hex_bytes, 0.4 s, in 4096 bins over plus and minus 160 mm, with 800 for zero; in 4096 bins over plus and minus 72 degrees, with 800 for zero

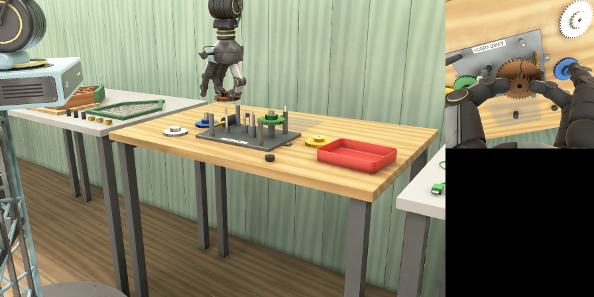R 5 246 1348, -2 100 3, -58 -4 81, 29, tips 0 -28 158, 30 95 176, 0 25 159, -30 95 176. Base. Camera 387, -1 30 95, 100 3 0

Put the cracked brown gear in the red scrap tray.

7124F275C7FA7E5AB1E7F800800800800800800800800800800800800800800800
